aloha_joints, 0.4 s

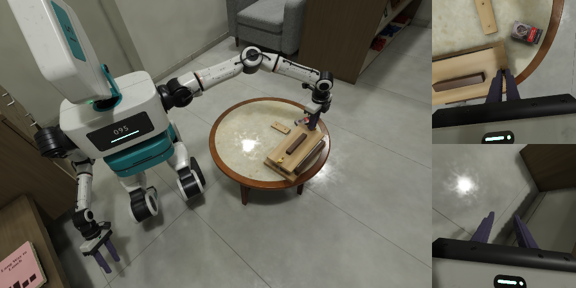R joints -35 6 12 119 18 -51 110, 333 -323 322, 57 0 -82, 71 -49 50, 50. L joints 1 97 -33 49 117 -72 -32, 247 774 522, 0 0 -100, -27 96 0, 9. Torso joints 14. Base. Camera 785 149 1364, -62 16 -77, 41 90 -14
[0.018, 1.697, -0.575, 0.862, 2.044, -1.248, -0.552, 0.07, -0.608, 0.112, 0.213, 2.083, 0.308, -0.896, 1.920, 0.39, 0.014, 0.000, 0.000, 0.000]

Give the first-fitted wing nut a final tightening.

[0.036, 1.694, -0.586, 0.863, 2.036, -1.251, -0.717, 0.07, -0.608, 0.112, 0.213, 2.083, 0.308, -0.896, 1.920, 0.39, 0.014, 0.000, 0.000, 0.000]
